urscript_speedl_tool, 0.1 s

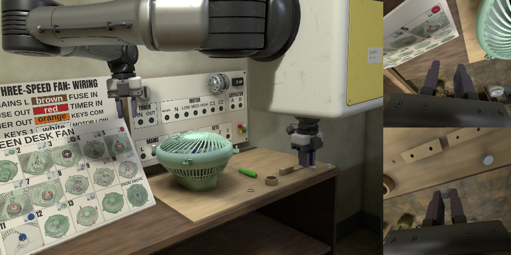R 374 362 1056, 0 100 0, 89 0 45, 14. L -198 137 936, 0 100 0, 100 0 8, 28. Base. Camera 431, -1 20 98, 100 6 0

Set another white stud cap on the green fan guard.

speedl(in_tool([0.010, -0.151, -0.185, 0.00, 0.00, 0.30]), a=5) # right
rq_move(229) # right
speedl(in_tool([0.000, 0.000, 0.000, 0.00, 0.00, 0.00]), a=5) # left
rq_move(178) # left
set_base([0.000, 0.000, 0.00])
